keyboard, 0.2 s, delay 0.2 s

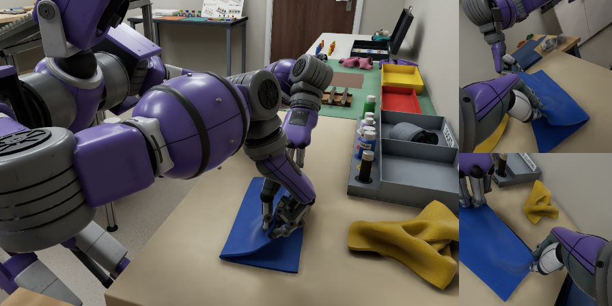R 72 378 493, -29 96 -6, 96 28 -9, 0, tips 14 39 125, 26 49 125, 6 52 126, -11 43 56. L 118 389 682, -4 99 -10, 35 10 93, 0, tips 13 -38 125, 24 -51 126, 6 -52 127, -10 -43 55. Base. Camera 455, 0 45 89, 100 0 0

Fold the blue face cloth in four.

R> d5 f13 e1 j1 L> d4 f11 q1
